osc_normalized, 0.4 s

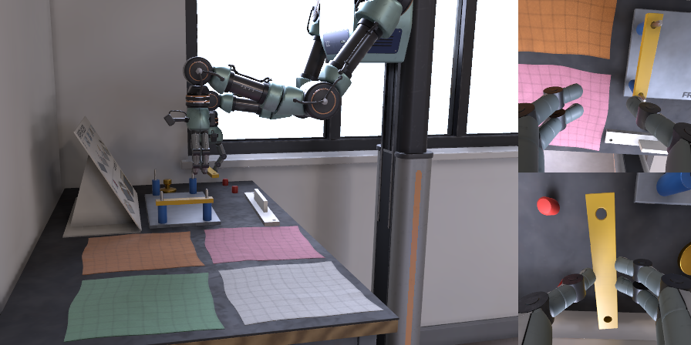R 480 -252 75, 0 0 -100, 99 12 0, 18, tips 0 -17 145, 12 18 146, -12 18 146. L 565 237 177, 1 0 -100, 5 -100 0, 45, tips 0 32 145, 12 -31 147, -12 -30 146. Base. Camera 685 1587 426, -20 -96 -19, -98 20 1

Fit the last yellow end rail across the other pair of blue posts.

[0.109, 0.044, 0.151, 0.000, -0.002, 0.381, 0.94, 0.000, 0.000, 0.000, 0.000, 0.000, 0.000, 0.000, 0.000, 0.000, 0.005, -0.001, 0.001, 0.000, 0.000, 0.000, 0.29, 0.000, 0.000, 0.000, 0.000, 0.000, 0.000, 0.000, 0.000, 0.000, 0.000, 0.000, 0.000]
